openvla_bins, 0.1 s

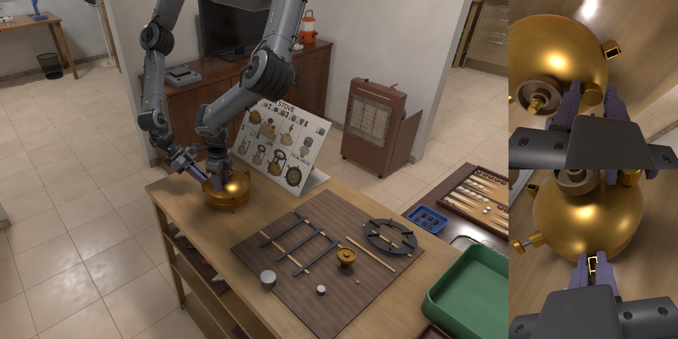R -193 32 1303, 69 69 23, -31 57 -76, 12. L -117 51 1207, 2 81 58, -39 55 -74, 34. Base. Camera 854, -2 -81 -59

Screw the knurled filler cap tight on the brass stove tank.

128 128 128 128 128 128 0 128 128 128 128 128 128 0 128 128 128
